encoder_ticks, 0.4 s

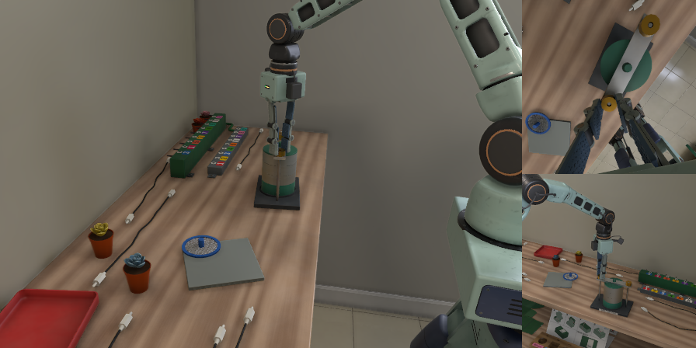R joints 46 33 22 90 -14 60 -163, 493 -266 1022, 0 0 -100, -59 -80 0, 26. Torso joints 394. Base. Camera 267 733 1391, 24 -88 -40, -96 -28 3
2566,2429,2299,3069,1891,2728,190,26,394,0,0,2048

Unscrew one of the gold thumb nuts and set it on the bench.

2565,2428,2297,3068,1892,2729,194,36,394,0,0,2048
